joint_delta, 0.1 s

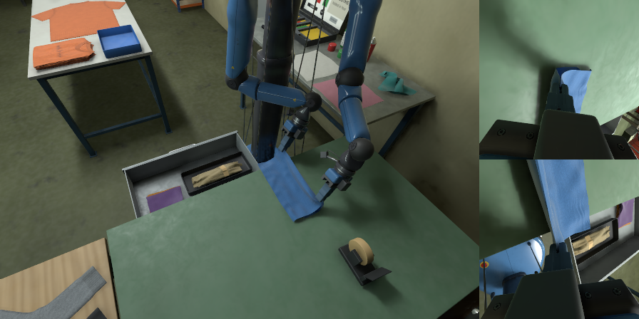R joints -48 -13 107 -28 -108 36, 302 -118 211, 17 -47 -86, 6 -87 49, 3. L joints -23 23 65 24 -68 24, 566 -82 214, 16 -47 -87, 7 -87 49, 2. Torso joints 798. Base. Camera 914 -516 1007, -59 20 -78, 30 95 2

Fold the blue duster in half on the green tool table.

R452538421487491556503 L536478483562535427503 B500500500
